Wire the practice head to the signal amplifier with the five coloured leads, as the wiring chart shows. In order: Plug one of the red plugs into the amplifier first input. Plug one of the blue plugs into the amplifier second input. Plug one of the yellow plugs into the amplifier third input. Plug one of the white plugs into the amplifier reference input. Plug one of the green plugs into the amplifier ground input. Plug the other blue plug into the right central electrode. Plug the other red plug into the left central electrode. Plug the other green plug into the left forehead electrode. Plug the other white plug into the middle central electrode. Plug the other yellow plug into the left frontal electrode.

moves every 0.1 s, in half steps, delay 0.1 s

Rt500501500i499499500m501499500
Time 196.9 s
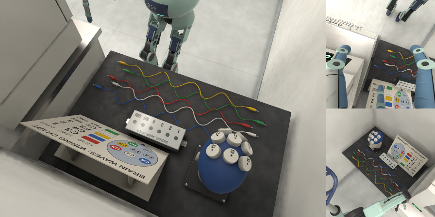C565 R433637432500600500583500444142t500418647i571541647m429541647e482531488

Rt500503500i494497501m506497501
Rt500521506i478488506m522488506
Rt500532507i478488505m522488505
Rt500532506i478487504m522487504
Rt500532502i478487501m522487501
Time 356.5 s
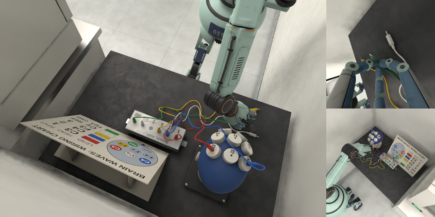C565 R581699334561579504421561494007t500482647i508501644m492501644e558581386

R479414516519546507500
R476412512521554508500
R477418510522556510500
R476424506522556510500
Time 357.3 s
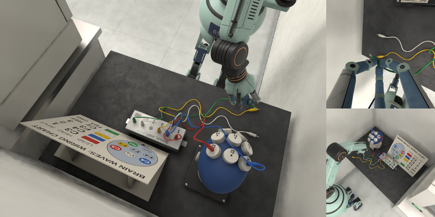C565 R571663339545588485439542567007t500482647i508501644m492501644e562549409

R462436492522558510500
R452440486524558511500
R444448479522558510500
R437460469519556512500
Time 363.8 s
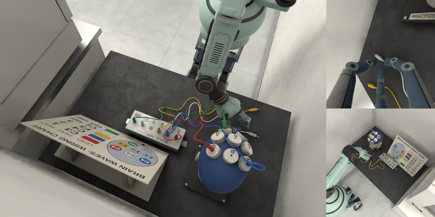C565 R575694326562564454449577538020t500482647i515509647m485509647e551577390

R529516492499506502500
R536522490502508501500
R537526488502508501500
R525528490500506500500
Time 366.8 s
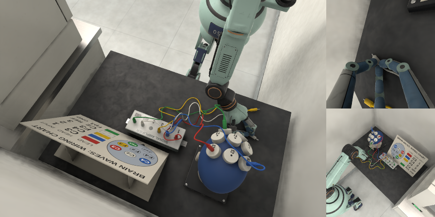C565 R584704322558565451451576542006t500482647i507500644m492500644e556584385

R505482508
R511460517499500502500
R509436516499496508500
R502420511500490517500
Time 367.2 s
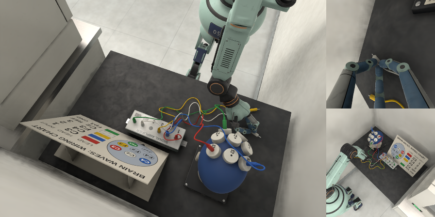C565 R585698325557565450450576542006t500482647i507500644m492500644e557579387

R492400499499482532500
R485386490501476543500
R480384486502472552500
R476388480499470558500
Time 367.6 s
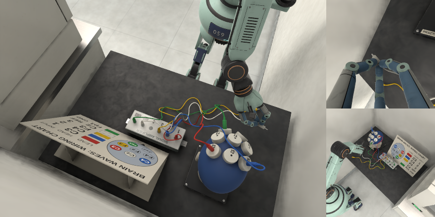C565 R583677325546578458427561532006t500482647i507501644m492501644e563560398

R473392475499468559500
R474398473498468561500
R472404472498468561500
R470408471498468561500
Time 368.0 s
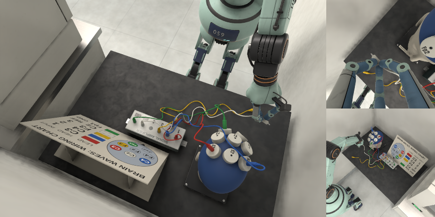C565 R577655320518592464403523511006t500482647i507501644m492501644e571546410

R467412468498470561500
R465416463498470561500
R461418457498470561500
R457424451500470562500
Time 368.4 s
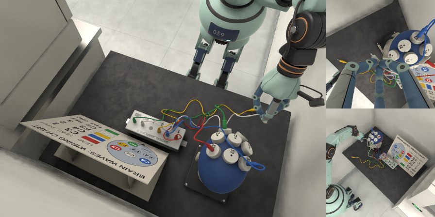C565 R569637313486592463403480488006t500482647i507501644m492501644e577542415

R449430442498470561500
R441436435498470561500
R436448426498472557500
R433464423498474551500
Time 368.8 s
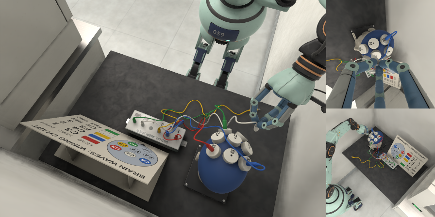C565 R557622301457579456425442468006t500482647i507501644m492501644e580545411

R439484430498480540500
R450502440497486529500
R469522463498492516500
R485532484
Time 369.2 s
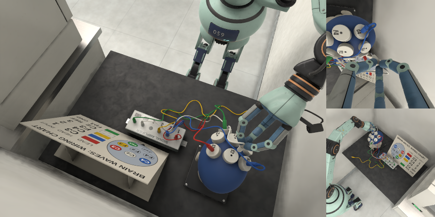C565 R545619287445567449447426460006t500482647i507501644m492500644e579552403

R495522496
hold
hold
hold
hold
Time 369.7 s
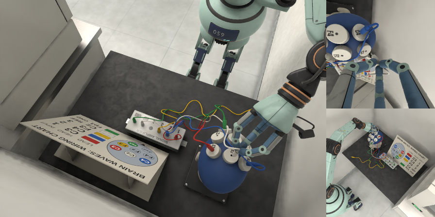C565 R544623286445566449448425460006t500482647i507501644m492500644e578555400

R502504501504500501500
R502508501508500501500
R502510501510500502500
R502510501510500502500
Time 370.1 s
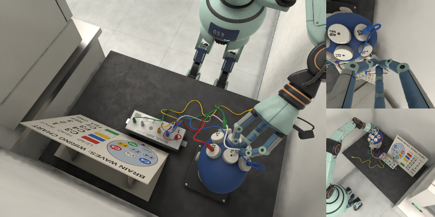C565 R544624286444567451448426457006t500482647i507501644m492500644e578555399

R502510501
R500508500
R497508501
R499508502
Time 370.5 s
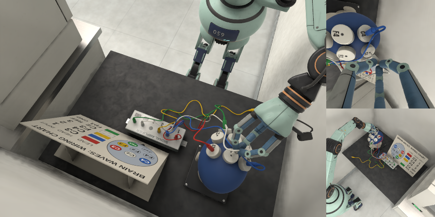C565 R544626286444568453449427454006t500482647i507501644m492500644e579557398

R500508500
R502508501
R502508501
R502510501i488497493
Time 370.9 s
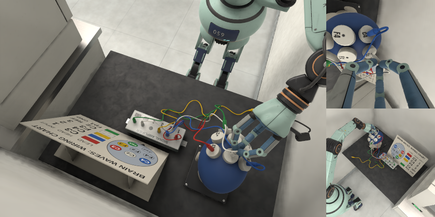C565 R544627286444568453449427454005t500482647i506502644m493501644e579557398

hold
hold
R500506500m512497493
hold
R500506500
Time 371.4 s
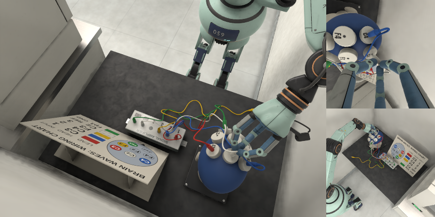C565 R544628286444568453449427455005t500482647i506503644m493502644e579557398

R502512501
R502520501
R501524503
R503526503
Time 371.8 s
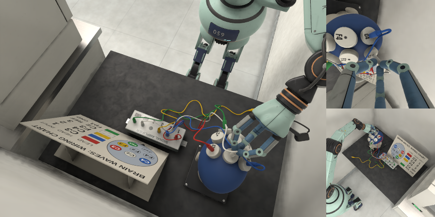C565 R544629287444568453449427455006t500482647i506503644m493502644e579558397

R502528501
R500528500
hold
hold
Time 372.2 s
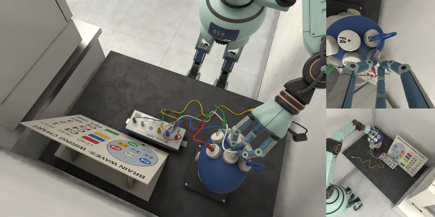C565 R545631287443568453450426455008t500482647i507506645m493506645e579558397

R498518499
hold
R498516499i507501501m492502501
R498510499i511502502m489503502
R500498500i512502502m488503502
R508476507i510502502
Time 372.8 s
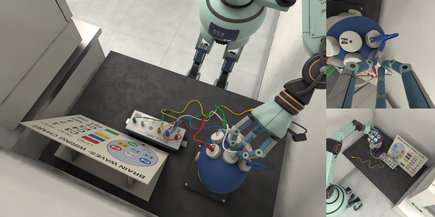C565 R545633287444568453449427455014t500482647i511507645m489507645e579558397

R520464520501500498500i502501501m499501501
R532464540504504491500i498500500m502500500
R541474556507508481500m503499500
R544502575511512466500
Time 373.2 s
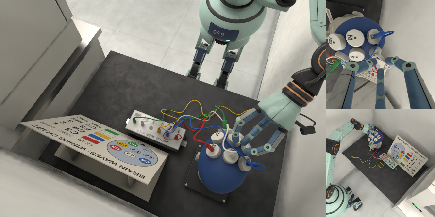C565 R549626292445570454447429454023t500482647i518509647m483510647e580553402

R544530587515516454500i498500500
R540550586519518445500i499500500
R536562578521522440500
R530570567522522438500
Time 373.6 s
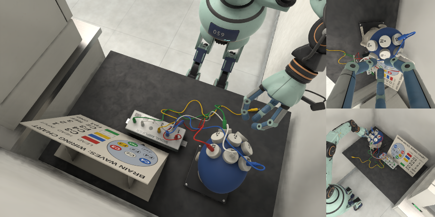C565 R559632310465588467424453456020t500482647i515509647m484509647e579545411

R524572561522520438500
R522574555522522438500
R521578551522522438500
R520582548522522438500
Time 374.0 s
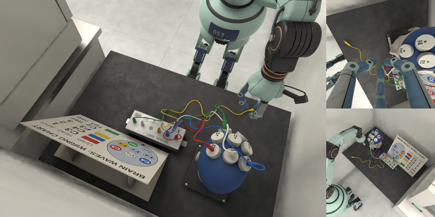C565 R566647324504599483406498466020t500482647i515509647m485509647e572546411

R518586548520522437500
R517592550520520437500
R517596550519520439500
R520600548518520443500
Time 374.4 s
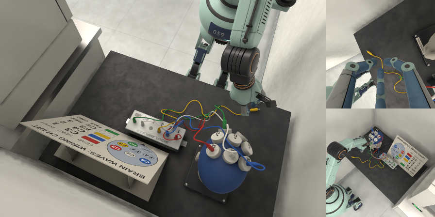C565 R572662333540591493409539482020t500482647i515509647m485509647e562555403

R521602545515518450500
R522594536512514462500
R520576525508510473500
R518558515504506484500
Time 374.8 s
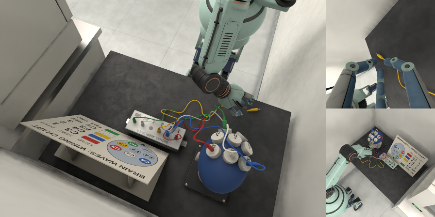C565 R577683343571570495430572500020t500482647i515509647m485509647e551572393

R515544506
R508524501
hold
R500500500
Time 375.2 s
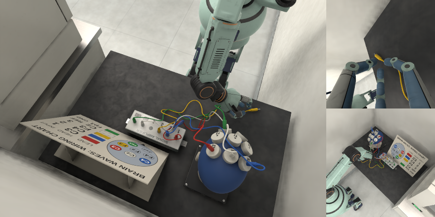C565 R581694345578563494438578505020t500482647i515509647m485509647e549580389

hold
R504500501
R515506506
R529512509501500503500
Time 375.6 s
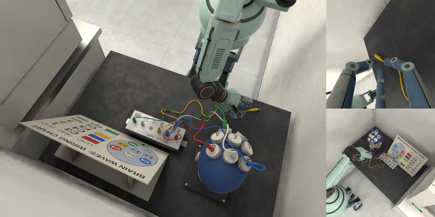C565 R582694345578563494437578505020t500482647i515509647m485509647e549580389

R539518511501502503500
R540524509501502503500
R530528505
R518528503
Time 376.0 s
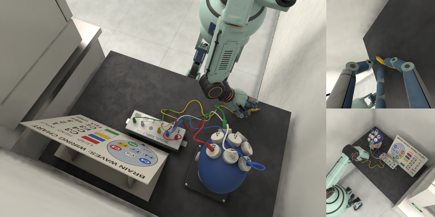C565 R589699347576564494436577506020t500482647i515509647m485509647e553580388

R508526501
R503520499
R500510500
hold
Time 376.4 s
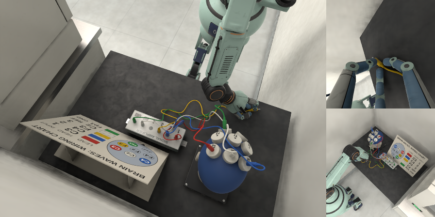C565 R591703347576564494436577506018t500482647i515506646m485506646e554584385

Rm500504501
Ri501504501
Ri489496498m510497499
Ri484495494m517495493
Rm515495494
R500502500i490497495m511497494
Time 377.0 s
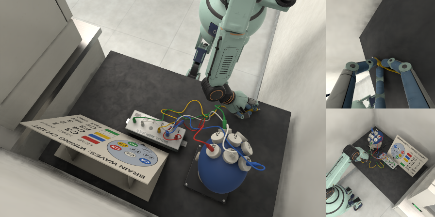C565 R591704348576564494436577506009t500482647i509504645m491504645e554585385

Rm510498495
hold
Ri491499496m510499496
hold
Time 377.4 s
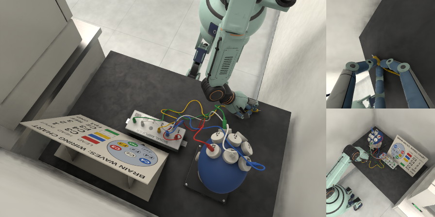C565 R591704348576564494436577506007t500482647i508502644m492502645e554585385

hold
hold
Ri486495492m514496491
Ri485495491m515496490
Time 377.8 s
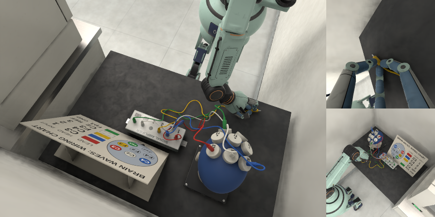C565 R591704348576564494436577506007t500482647i508503645m492502645e554585385

Rm515496491
Ri487497493m514499492
Ri487498493
Rm513499493
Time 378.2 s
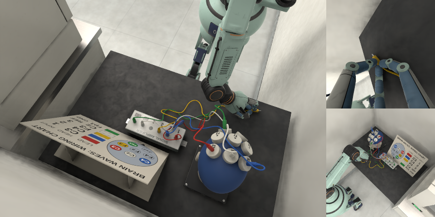C565 R591704348576564494436577506006t500482647i507501644m492500644e554585385

hold
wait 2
R498480499
R497456497
R490438494503500503500
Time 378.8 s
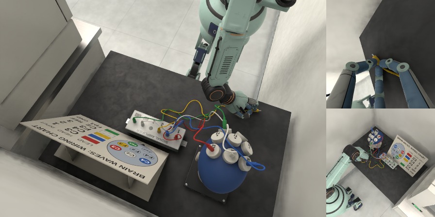C565 R591704348576564494436577506006t500482647i507501644m492500644e554584386

R483426489508498507500
R472410483513498511500
R464400478518498515500
R454392474519498522500
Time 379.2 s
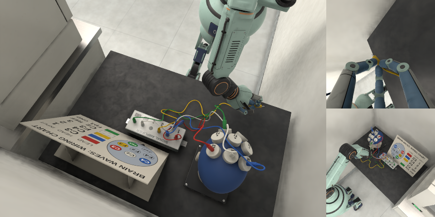C565 R587686345573568498432573509006t500482647i507501644m492500644e556571392

R451388471520500531500
R451392471521506540500
R448392467519514546500
R445394466513520550500
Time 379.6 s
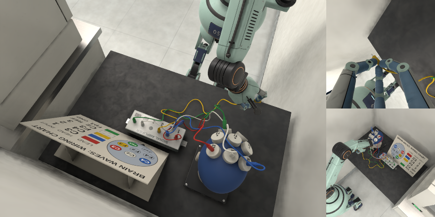C565 R576663340556582508418554520006t500482647i507501644m492500644e560558400

R440398466509526555500
R436406465502530556500
R431416461494534555500
R420430457488536553500
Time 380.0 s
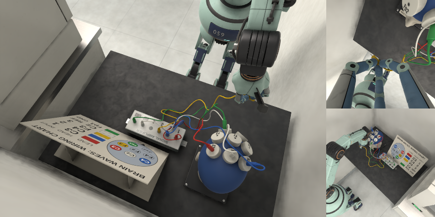C565 R564644334527596508410523536006t500482647i507501644m492500644e566550407

R411446453483538549500
R408466450480536542500
R414486450480530535500
R429508449484522526500
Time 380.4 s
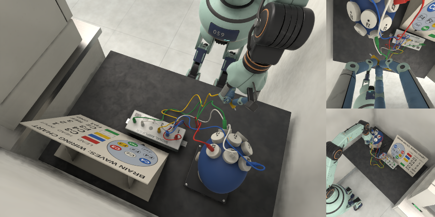C565 R543630323488599494422494562006t500482647i507501644m492500644e568548409

R451522454487516518500
R476528461491508512500
R499528470
R506518483499500502500
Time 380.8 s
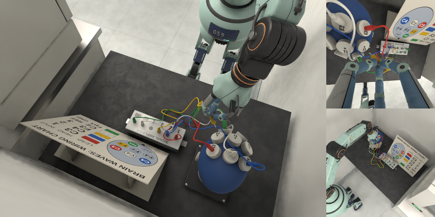C565 R531632313473596488432490572005t500482647i506501643m493500643e566553403

R504508495
hold
hold
R500502500
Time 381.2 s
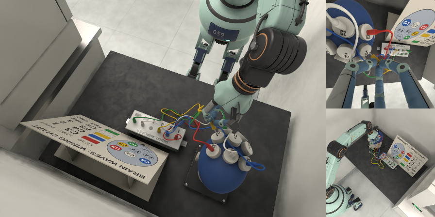C565 R532635311472595488432490573005t500482647i506501643m493500643e566555401

R501502496506498502500
R504502495512496502500
R505504491516494504500
R505504491516494504500
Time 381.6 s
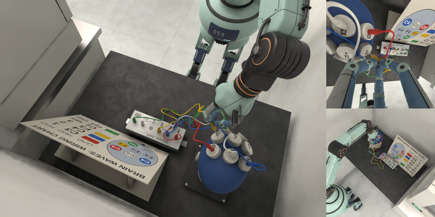C565 R532635311472595491431486571005t500482647i506501643m493500643e567558399

R505506493
R502506494504500501500
R501504496
R504504495
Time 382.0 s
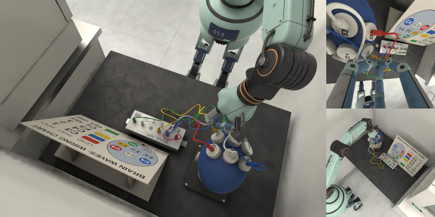C565 R533636309470595498430479568005t500482647i506501643m493500643e567563395

R504506495
R505506493
R505506493
R505504493
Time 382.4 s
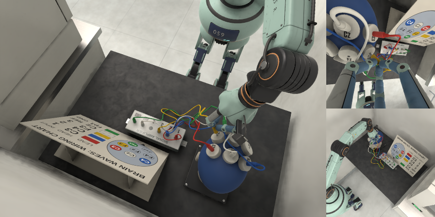C565 R534637308470595498430479568005t500482647i506501643m493500643e567564394

R504504495
hold
hold
R507506494
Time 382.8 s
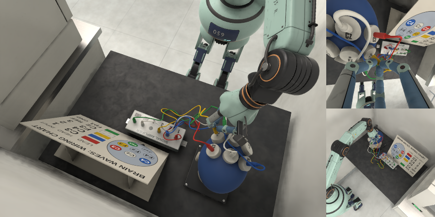C565 R534637307470595498430479568005t500482647i506502644m493501644e568565393

R509510488
R512514485
R512514485
R510516485
